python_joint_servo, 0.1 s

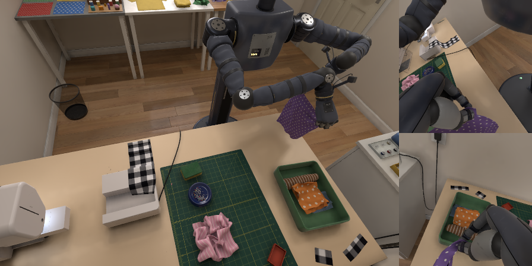R joints 71 -2 -70 90 35 -95 96, 536 152 1041, 0 33 -94, 98 -20 -7, 0, tips 12 40 125, 17 51 126, 6 45 63, -10 43 56, -22 42 51. L joints 69 69 -66 133 113 -70 -28, 309 159 1042, -16 1 -99, 3 100 0, 0, tips 14 -39 125, 16 -52 126, 7 -45 63, -10 -43 56, -22 -42 51. Torso joints 730. Base. Camera 874 -573 1677, -54 23 -81, 28 96 8
right.servo_j([1.241, -0.030, -1.219, 1.570, 0.603, -1.651, 1.671])
right.gripper.move(0.000)
right.move_thumb(0.012, 0.040, 0.125)
right.move_index(0.017, 0.051, 0.126)
right.move_middle(0.006, 0.045, 0.063)
right.move_ring(-0.010, 0.043, 0.056)
right.move_little(-0.022, 0.042, 0.051)
left.servo_j([1.197, 1.196, -1.145, 2.329, 1.966, -1.221, -0.494])
left.gripper.move(0.000)
left.move_thumb(0.014, -0.039, 0.125)
left.move_index(0.016, -0.052, 0.126)
left.move_middle(0.007, -0.045, 0.063)
left.move_ring(-0.010, -0.043, 0.056)
left.move_little(-0.022, -0.042, 0.051)
torso.move(0.730)
base.move(0.000, 0.000, 0.000)

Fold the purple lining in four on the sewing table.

right.servo_j([1.231, -0.026, -1.224, 1.573, 0.595, -1.645, 1.674])
right.move_thumb(0.018, 0.067, 0.114)
right.move_index(0.021, 0.027, 0.114)
right.move_middle(0.006, 0.044, 0.063)
right.move_ring(-0.011, 0.043, 0.056)
left.servo_j([1.186, 1.193, -1.151, 2.326, 1.952, -1.213, -0.501])
left.move_thumb(0.017, -0.065, 0.114)
left.move_index(0.022, -0.027, 0.114)
left.move_middle(0.007, -0.045, 0.064)
left.move_little(-0.021, -0.041, 0.051)
